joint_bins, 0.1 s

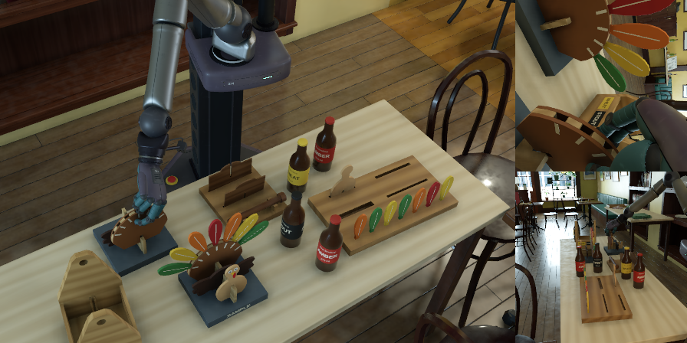R joints 54 45 22 87 -4 3 -70, 585 -405 151, 13 -60 -79, 97 25 -3, 10, tips 15 35 124, 24 60 125, 6 59 125, -10 43 56, -22 42 51. Torso joints 622. Base. Camera 1608 -523 1401, -63 26 -73, 33 94 5

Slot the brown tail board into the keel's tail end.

128 129 128 128 128 127 128 0 128 128 128 128 128 128 128 128 128 128 128 128 128 128 128 128 128 128 128
